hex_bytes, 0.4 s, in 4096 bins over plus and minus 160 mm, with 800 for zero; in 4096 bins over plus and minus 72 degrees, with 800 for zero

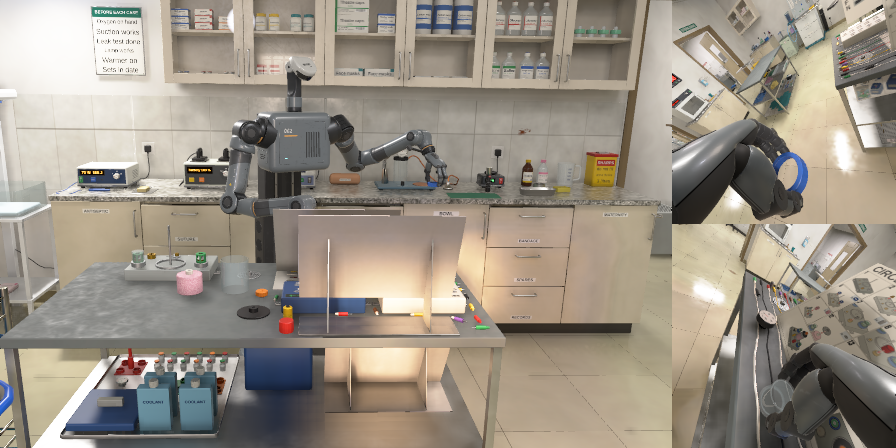R -27 622 1990, 1 100 0, 85 0 -53, 45, tips 17 16 124, 26 78 125, 6 77 125, -13 40 66. L 454 418 2525, 0 100 1, -63 -1 78, 50, tips 17 -13 123, 27 -80 124, 6 -79 124, -14 -43 56. Base. Camera 656, 0 24 97, 100 -2 0

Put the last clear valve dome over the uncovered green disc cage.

800800800800800800AC28018468017EA7978018007A4800800800800800800800800800800A3A800800800800800800800800800800800800800800800
